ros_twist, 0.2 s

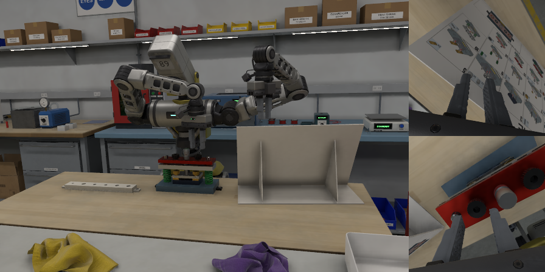R 293 135 174, 0 0 -100, -30 -96 0, 35. L 334 395 296, 0 0 -100, -66 75 0, 19. Base. Camera 1564 522 467, -95 -27 -19, -26 96 -4

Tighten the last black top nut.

right_twist: {linear: {x: 0.008, y: -0.021, z: 0.216}, angular: {x: 0.00, y: 0.00, z: 0.13}}
right_gripper: {position: 0.070}
left_twist: {linear: {x: 0.000, y: 0.000, z: 0.000}, angular: {x: 0.00, y: 0.00, z: 0.00}}
left_gripper: {position: 0.019}
cmd_vel: {linear: {x: 0.000, y: 0.000}, angular: {z: 0.00}}
